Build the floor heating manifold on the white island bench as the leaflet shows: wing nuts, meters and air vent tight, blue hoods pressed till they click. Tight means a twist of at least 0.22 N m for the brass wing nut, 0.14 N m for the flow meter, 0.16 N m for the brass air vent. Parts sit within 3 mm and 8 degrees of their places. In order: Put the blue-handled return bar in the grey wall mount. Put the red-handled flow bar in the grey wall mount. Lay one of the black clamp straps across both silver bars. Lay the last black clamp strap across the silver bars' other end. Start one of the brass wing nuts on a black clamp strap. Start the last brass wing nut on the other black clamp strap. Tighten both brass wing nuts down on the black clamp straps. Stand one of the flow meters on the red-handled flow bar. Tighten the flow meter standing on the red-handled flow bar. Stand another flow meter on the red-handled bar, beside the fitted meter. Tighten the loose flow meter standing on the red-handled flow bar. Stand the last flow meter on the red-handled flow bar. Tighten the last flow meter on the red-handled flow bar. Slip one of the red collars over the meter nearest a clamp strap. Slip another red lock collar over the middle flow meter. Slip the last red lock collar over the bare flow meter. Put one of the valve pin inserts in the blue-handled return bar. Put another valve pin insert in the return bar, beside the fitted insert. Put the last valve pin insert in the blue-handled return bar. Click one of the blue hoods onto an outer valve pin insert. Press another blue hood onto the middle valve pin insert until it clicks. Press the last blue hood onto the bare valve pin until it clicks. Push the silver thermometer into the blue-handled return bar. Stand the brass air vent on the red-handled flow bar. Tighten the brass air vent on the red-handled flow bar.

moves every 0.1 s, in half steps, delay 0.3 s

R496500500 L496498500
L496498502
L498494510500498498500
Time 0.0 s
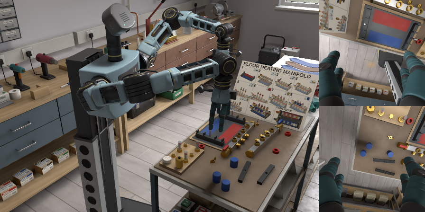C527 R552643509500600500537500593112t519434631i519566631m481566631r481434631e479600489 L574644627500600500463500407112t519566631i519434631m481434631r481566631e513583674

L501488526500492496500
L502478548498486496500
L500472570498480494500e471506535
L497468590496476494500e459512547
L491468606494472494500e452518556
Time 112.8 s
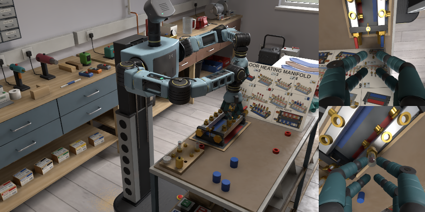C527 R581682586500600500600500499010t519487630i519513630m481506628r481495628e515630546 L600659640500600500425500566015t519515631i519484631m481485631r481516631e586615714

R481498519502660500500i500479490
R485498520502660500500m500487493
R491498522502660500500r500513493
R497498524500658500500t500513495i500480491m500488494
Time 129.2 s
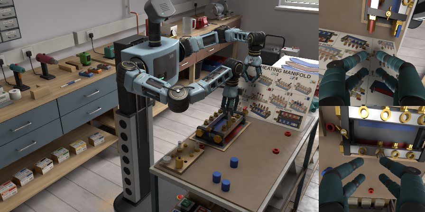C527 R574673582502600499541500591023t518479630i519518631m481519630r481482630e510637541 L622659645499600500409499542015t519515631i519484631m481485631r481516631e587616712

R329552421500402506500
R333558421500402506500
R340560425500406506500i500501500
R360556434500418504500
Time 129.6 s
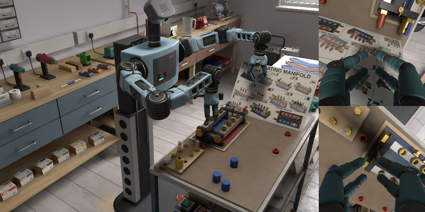C527 R548678569503600499489501599024t518480631i519520631m481520631r481480631e487636522 L626659646500600499407500537015t519515631i519484631m481485631r481516631e588616712

R386548448500434504500
R427532468500458504500
R461516483 L498500502
hold
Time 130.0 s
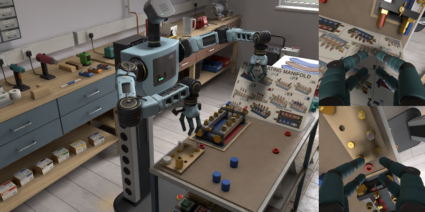C527 R525687558502600500446501584025t518480631i519521631m481521631r481479631e461637516 L626659645500600499407501537015t519515631i519484631m481485631r481516631e588616712

hold
hold
hold
R498516500
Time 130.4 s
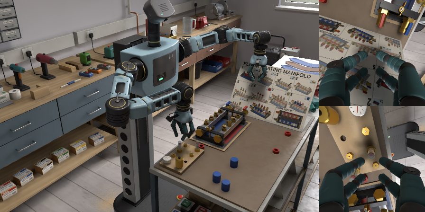C527 R521689556500600500438500579025t518480631i519521631m481521631r481479631e455637516 L626659646500600499407501537015t519515631i519484631m481485631r481516631e588616712

R498532498
R500542498498498500500
R498540500t500505500i500495500m500495500r500505500
R498528500
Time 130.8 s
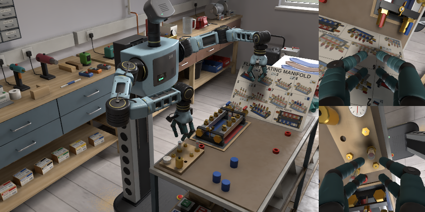C527 R521691555500600500438500579025t518480631i519521631m481521631r481479631e455637516 L626659646500600499407501537015t519515631i519484631m481485631r481516631e588616712

R498518500500500498500t500505500i500495500r500505500
Rt500505500i500495500m500495500r500505500
Ri500495500m500495500r500505500
Rt500501500i500498500m500498500r500502500
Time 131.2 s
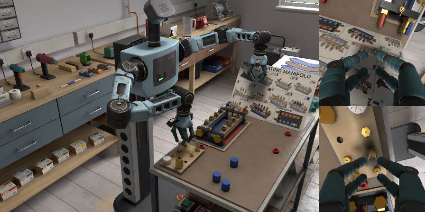C527 R521696555500600500437500578016t518484631i519517631m481517631r481484631e455639517 L626659646500600500407501537015t519515631i519484631m481485631r481516631e588616712

Rt501510496i500484493m500486494r500514494
Rt501518490i500472484m500475486r500526485
Rt500520490i500471483m500474485r500526485
Rt500518492i500473486m500482490r500518490
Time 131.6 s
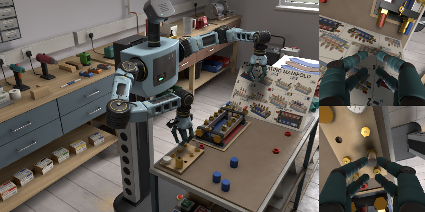C527 R521697555500600500438500578012t518487631i519514631m481512630r481489630e455639517 L626659646500600499407501537015t519515631i519484631m481485631r481516631e588616712

Rt500517493i500474487m500484491r500517491
R498480502t500516493r500516491
R498448502i500475487m500485492
R512416512500484500500t500515493i500476488m500486493r500514492
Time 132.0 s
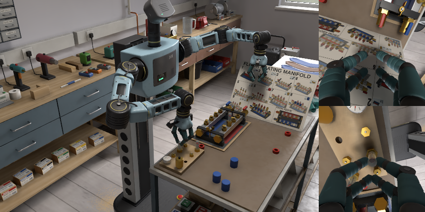C527 R521697555500600500438500578009t519488630i519513631m481506628r481495628e455639517 L626659646500600500407501537015t519515631i519484631m481485631r481516631e588616712

R539394531500454500500t500514494i500477489m500487494r500513493
R568390552500422502500i500478489e616466504
R590392567500396502500i500478490m500488494r500512494
R605402579500380500500t500513494i500479490e653454529
